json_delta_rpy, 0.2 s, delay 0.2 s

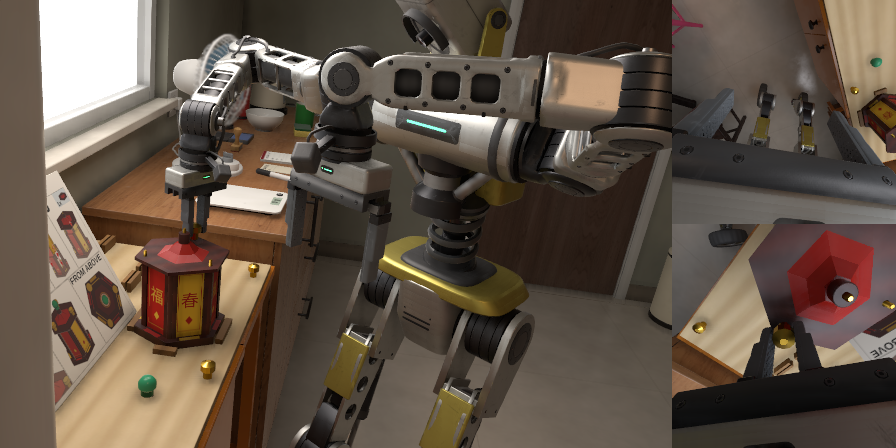R 260 -373 911, 0 0 -100, 99 11 0, 23. L 416 89 1073, 0 0 -100, 0 -100 0, 110. Base. Camera 960 534 1373, -73 -59 -35, -66 74 12

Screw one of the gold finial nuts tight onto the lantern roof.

{"right": {"rotation": {"roll": 0.0, "pitch": 0.1, "yaw": -25.5}, "grip": 0.00}}
